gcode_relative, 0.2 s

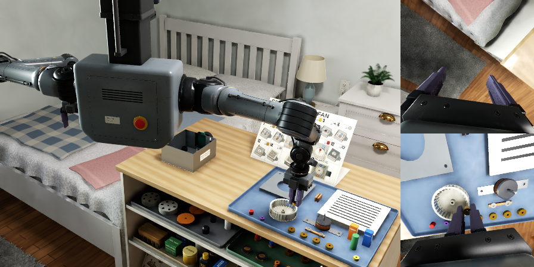R 103 -578 84, 0 -1 -100, -42 -91 1, 17. L 331 401 182, 1 0 -100, 0 -100 0, 94. Base. Camera -1273 -488 1004, 88 18 -44, 20 -98 2

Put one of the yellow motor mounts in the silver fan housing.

T1 G91 G1 X33.0 Y34.7 Z6.1 A0.0 B0.0 C0.0 S0.0
